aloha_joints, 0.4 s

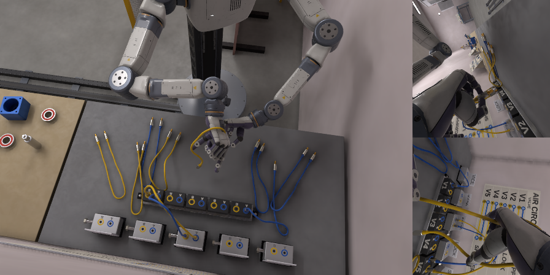R joints 70 43 -64 107 15 -89 8, 656 -277 240, 37 -74 -57, 91 41 5, 66, tips 15 -8 124, 15 101 125, 7 43 74, -10 40 66, -21 39 60. L joints 83 11 -108 73 8 25 -5, 593 -186 115, 61 -72 -33, 76 65 -1, 1, tips 17 -35 106, 19 -56 109, 6 -45 63, -10 -43 56, -22 -42 51. Torso joints 709. Base. Camera 962 -377 1184, -36 12 -92, 34 94 -1
[1.440, 0.200, -1.892, 1.272, 0.142, 0.432, -0.089, 0.01, 0.017, -0.035, 0.106, 0.019, -0.056, 0.109, 0.006, -0.045, 0.063, -0.010, -0.043, 0.056, -0.022, -0.042, 0.051, 1.216, 0.743, -1.120, 1.872, 0.260, -1.558, 0.133, 0.68, 0.015, -0.008, 0.124, 0.015, 0.101, 0.125, 0.007, 0.043, 0.074, -0.010, 0.040, 0.066, -0.021, 0.039, 0.060, 0.709, 0.000, 0.000, 0.000]

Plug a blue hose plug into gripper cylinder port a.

[1.443, 0.199, -1.892, 1.271, 0.142, 0.433, -0.086, 0.00, 0.021, -0.057, 0.092, 0.024, -0.034, 0.092, 0.006, -0.045, 0.063, -0.010, -0.042, 0.056, -0.022, -0.042, 0.051, 1.218, 0.743, -1.116, 1.871, 0.261, -1.560, 0.124, 0.68, 0.016, -0.008, 0.125, 0.015, 0.102, 0.125, 0.007, 0.043, 0.074, -0.010, 0.040, 0.066, -0.021, 0.039, 0.059, 0.709, 0.000, 0.000, 0.000]
